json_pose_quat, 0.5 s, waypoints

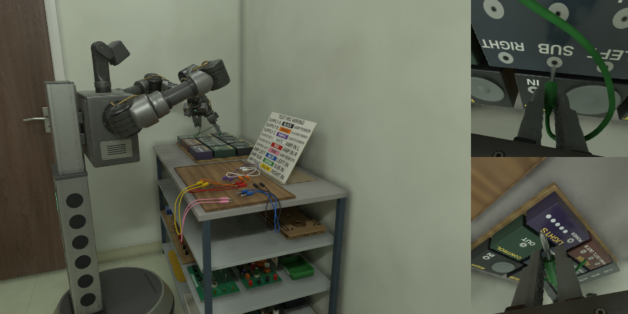R 498 57 223, 30 42 -86, -82 58 0, 14. L 750 303 125, 47 -16 -87, 34 94 0, 13. Base. Camera -215 -1501 501, 50 83 -26, 86 -52 0
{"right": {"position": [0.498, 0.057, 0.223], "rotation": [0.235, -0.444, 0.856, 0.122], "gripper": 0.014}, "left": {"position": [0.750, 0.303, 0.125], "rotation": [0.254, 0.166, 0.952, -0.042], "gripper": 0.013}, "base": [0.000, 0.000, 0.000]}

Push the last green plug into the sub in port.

{"right": {"gripper": 0.000}, "left": {"position": [0.750, 0.304, 0.114], "rotation": [0.249, 0.166, 0.953, -0.044], "gripper": 0.000}}
